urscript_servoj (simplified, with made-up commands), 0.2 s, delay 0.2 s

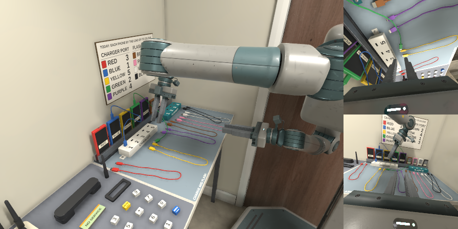R joints -4 5 -78 123 -73 -67 -123, 371 133 113, 96 28 -10, 28 -96 1, 26. L joints 94 33 -110 88 -96 95 -24, 645 313 121, -8 41 -91, -98 -19 0, 27. Torso joints 727. Base. Camera 7 814 569, 64 -61 -46, -69 -72 -1
right: servoj([-0.0634, 0.0851, -1.3557, 2.1460, -1.2767, -1.1652, -2.1529])
right: rq_move(204)
left: servoj([1.6412, 0.5740, -1.9192, 1.5380, -1.6831, 1.6565, -0.4205])
left: rq_move(202)
set_torso([0.727])
set_base([0.000, 0.000, 0.0000])

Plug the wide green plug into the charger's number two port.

left: servoj([1.5768, 0.5723, -1.9463, 1.5585, -1.7611, 1.5878, -0.4491])
set_base([0.000, 0.000, -0.0002])
